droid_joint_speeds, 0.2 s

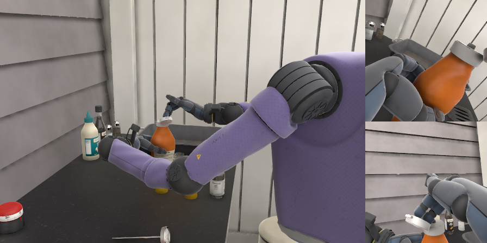R joints 78 -12 -89 69 -26 -35 137, 555 284 217, 25 86 -44, 81 6 58, 0, tips 44 84 67, 26 41 107, 7 41 107. L joints 44 30 -3 59 99 -81 -6, 594 293 104, -25 -90 -36, -96 28 -1, 43, tips 17 -6 106, 26 -64 107, 7 -64 107. Torso joints 253. Camera -365 842 488, 80 -54 -26, -55 -83 1

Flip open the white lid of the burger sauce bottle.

[0.00, 0.01, 0.00, 0.03, 0.01, -0.02, -0.02, 1.00, 0.000, 0.000, 0.000, 0.000, 0.000, 0.000, 0.000, 0.000, 0.000, 0.00, 0.00, 0.00, 0.00, 0.00, 0.00, 0.00, 0.66, 0.000, 0.000, 0.000, 0.000, 0.000, 0.000, 0.000, 0.000, 0.000, 0.000]
